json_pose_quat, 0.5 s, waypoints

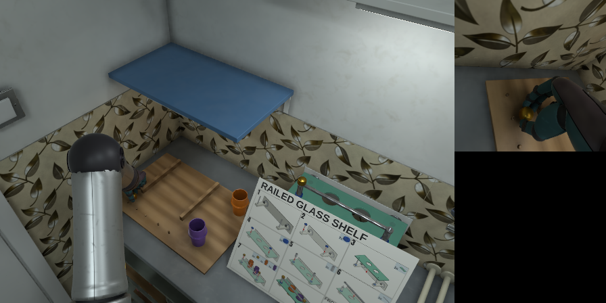R 474 450 889, 0 0 -100, 70 72 0, 19, tips 15 29 125, 24 63 126, 6 63 125, -10 40 61, -21 40 56. Base. Camera 24 -288 1834, 59 44 -68, 60 -80 0
{"arm": {"position": [0.474, 0.450, 0.889], "rotation": [0.001, 0.377, 0.926, -0.001], "gripper": 0.019, "thumb": [0.015, 0.029, 0.125], "index": [0.024, 0.063, 0.126], "middle": [0.006, 0.063, 0.125], "ring": [-0.010, 0.040, 0.061], "little": [-0.021, 0.040, 0.056]}, "base": [0.000, 0.000, 0.000]}

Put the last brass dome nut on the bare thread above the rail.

{"arm": {"position": [0.474, 0.449, 0.910], "rotation": [0.002, 0.378, 0.926, -0.002], "gripper": 0.004, "thumb": [0.016, 0.040, 0.122], "index": [0.023, 0.056, 0.124], "middle": [0.006, 0.058, 0.123], "ring": [-0.010, 0.041, 0.057], "little": [-0.021, 0.042, 0.052]}}
